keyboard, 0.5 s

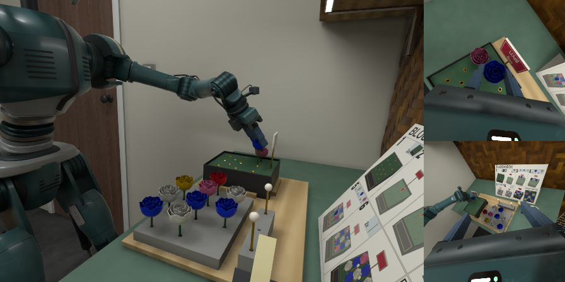R -200 -170 323, 82 50 28, 25 12 -96, 110. L 154 160 712, 58 79 21, 36 -2 -93, 43. Base. Camera 322, 1 23 97, 100 -4 0

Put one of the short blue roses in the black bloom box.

L> a1 f20 x4
